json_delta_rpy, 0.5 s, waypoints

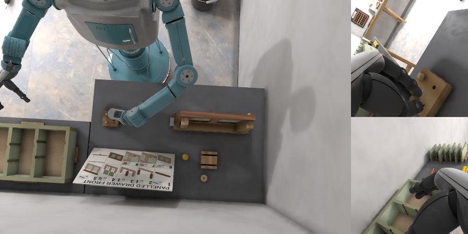R 486 -339 1165, 78 29 -55, 27 -96 -13, 96, tips 15 -12 123, 21 106 124, 4 106 125. L 492 2 850, 16 -15 -98, 24 97 -10, 5, tips 15 -36 124, 24 -54 125, 6 -58 125. Base. Camera 637 298 2244, -12 0 -99, -5 100 0

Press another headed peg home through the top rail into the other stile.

{"right": {"position": {"x": -0.1, "y": 0.0, "z": 0.0}, "rotation": {"roll": 0.0, "pitch": 0.0, "yaw": -0.1}}, "left": {"position": {"x": -24.9, "y": 108.1, "z": 33.2}, "rotation": {"roll": -21.2, "pitch": -27.6, "yaw": 10.7}, "grip": 0.00, "thumb": {"thumb_x": 0.9, "thumb_y": -9.4, "thumb_z": -2.8}, "index": {"index_x": -1.4, "index_y": 5.2, "index_z": -1.9}, "middle": {"middle_x": -0.2, "middle_y": 4.3, "middle_z": -2.1}}}
